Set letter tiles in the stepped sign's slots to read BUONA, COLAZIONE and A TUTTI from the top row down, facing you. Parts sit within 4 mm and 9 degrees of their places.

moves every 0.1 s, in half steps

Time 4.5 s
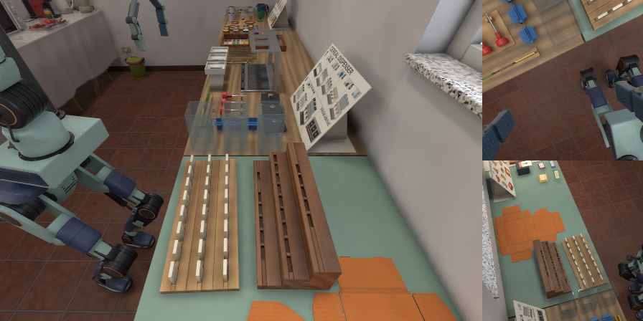C543 R434553436500600500481500402138e361484387

hold
B501499501
B504495502
B507490504
B511485506
B514480508
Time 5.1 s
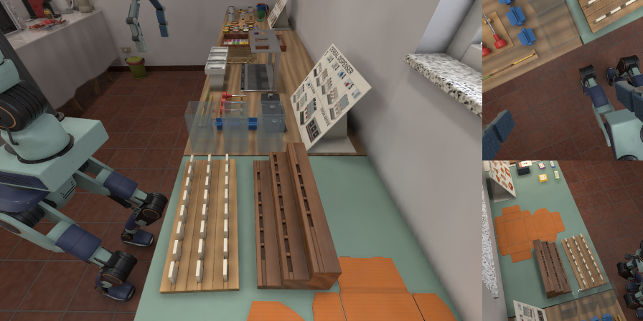C543 R435553433500600500482500402138e363484383

B517476510
B520472512
B522469513
B524467514
B525465515
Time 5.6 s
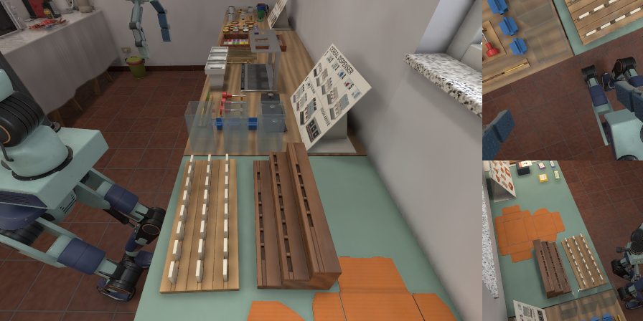C543 R441553419500600500487500401138e371484366

B526464515
B526464515
B526464515
B526464515
B525467514
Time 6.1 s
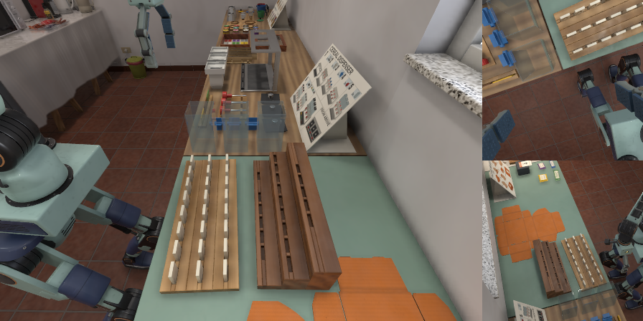C543 R450553403500600500493500400138e383484346

B523469513
B520472512
B518475511
B515479509
B512483507
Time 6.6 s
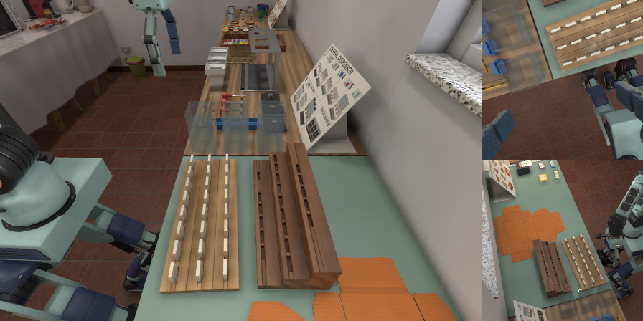C543 R457553392500600500497500400138e392484332

B508488505
B504494503
hold
hold
hold
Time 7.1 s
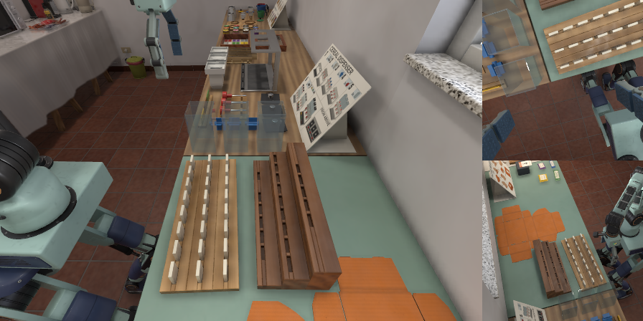C543 R458553389500600500498500400138e394484329

hold
R505510493500484500460
R511520485500470500460
R518532478500464500460
R523540473500464500460
